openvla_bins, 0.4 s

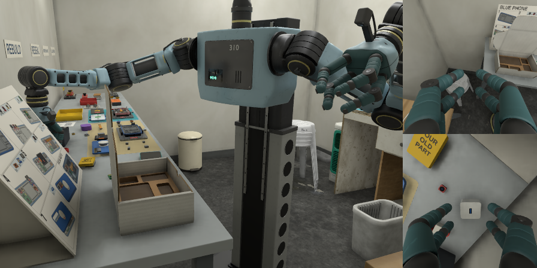R -503 42 972, 0 97 25, -60 20 -78, 61, tips 19 -39 131, 19 39 131, -19 39 131, -19 -39 131. L 225 -63 513, -72 66 -23, -48 -22 85, 20, tips 19 18 131, 19 -18 131, -19 -18 131, -19 18 131. Base. Camera 1166, 0 -97 -26

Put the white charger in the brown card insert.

128 139 131 127 129 127 140 128 128 128 128 128 128 128 128 128 128 128 128 128 128 128 128 128 128 45 128 128 128 128 128 128 128 128 128 128 128 128 128 128 128
